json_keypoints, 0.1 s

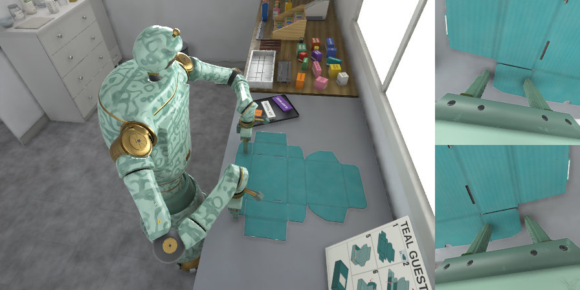R 405 -196 15, 0 8 -100, 3 -100 -8, 69. L 395 142 14, 0 -6 -100, 4 -100 6, 71. Base. Camera 510 -737 927, -20 67 -72, 98 21 -7
{"right": {"points": [405.1, -205.1, 135.0, 403.9, -151.7, 18.7, 406.7, -240.2, 11.9]}, "left": {"points": [394.6, 149.0, 134.3, 396.6, 97.0, 17.0, 392.9, 187.7, 11.9]}, "base": [0.0, 0.0, 0.000]}

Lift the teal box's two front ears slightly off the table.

{"right": {"points": [404.7, -198.6, 130.5, 403.2, -143.8, 14.8, 406.0, -232.4, 7.0]}, "left": {"points": [394.4, 142.8, 129.8, 395.9, 89.2, 13.2, 392.1, 179.9, 7.0]}, "base": [0.1, 0.0, 0.000]}
